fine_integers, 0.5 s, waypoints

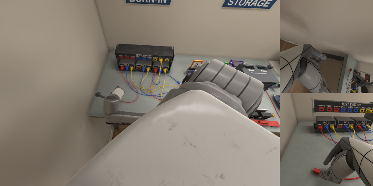R 516 -224 48, 49 8 -87, 18 -98 1, 7, tips 16 33 135, 17 67 136, 6 47 81, -11 43 72. L 206 227 51, 33 -93 15, -67 -11 74, 104, tips 9 10 133, 25 -112 135, 6 -113 135, -11 -113 131. Base. Head -47 59. Camera 97 -49 751, 36 -38 -85, -73 -69 0
51583,-22444,4759,-29860,-2767,-7965,737,1569,3341,13465,1681,6715,13555,631,4682,8072,-1058,4325,7173,20560,22716,5091,14462,-2870,8749,10370,876,994,13308,2489,-11246,13485,650,-11262,13530,-1138,-11328,13128,0,0,0,-8142,10221

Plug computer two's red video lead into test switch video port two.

53143,-22213,1334,-29714,-2880,-7955,721,1590,3346,13419,1637,6777,13545,617,4665,8062,-1060,4325,7183,20629,22791,5066,14464,-2860,8743,10370,877,991,13309,2491,-11246,13485,650,-11257,13531,-1139,-11328,13127,5,-11,-5,-8138,10220
